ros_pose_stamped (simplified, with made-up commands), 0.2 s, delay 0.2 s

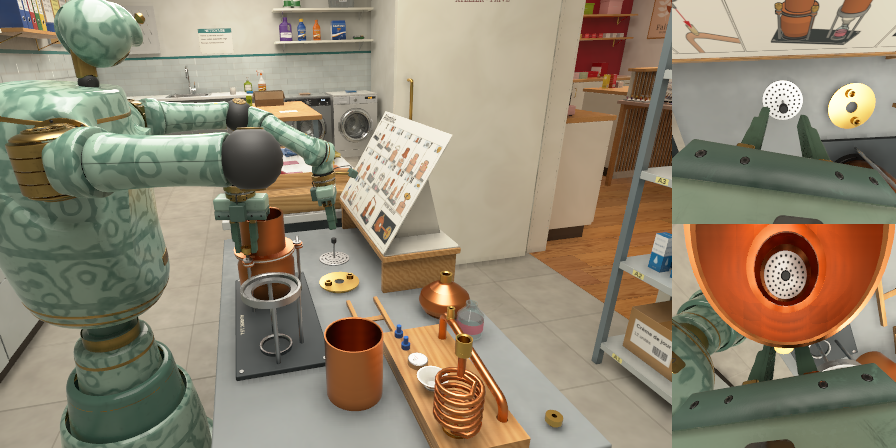R 340 -57 183, 0 0 -100, 97 -26 0, 25. L 592 195 120, 15 -4 -99, -26 -96 0, 40. Base. Camera 355 -977 582, 19 91 -36, 98 -22 -3
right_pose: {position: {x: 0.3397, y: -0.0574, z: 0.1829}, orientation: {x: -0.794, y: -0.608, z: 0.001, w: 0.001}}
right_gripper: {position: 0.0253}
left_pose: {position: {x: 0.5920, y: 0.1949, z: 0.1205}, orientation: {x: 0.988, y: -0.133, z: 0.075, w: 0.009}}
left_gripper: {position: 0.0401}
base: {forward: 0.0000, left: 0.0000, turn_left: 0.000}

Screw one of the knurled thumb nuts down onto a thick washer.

right_pose: {position: {x: 0.3397, y: -0.0572, z: 0.1713}, orientation: {x: -0.794, y: -0.608, z: 0.000, w: 0.001}}
right_gripper: {position: 0.0000}
left_pose: {position: {x: 0.5920, y: 0.1947, z: 0.1205}, orientation: {x: 0.988, y: -0.133, z: 0.075, w: 0.009}}
base: {forward: 0.0000, left: 0.0002, turn_left: 0.000}
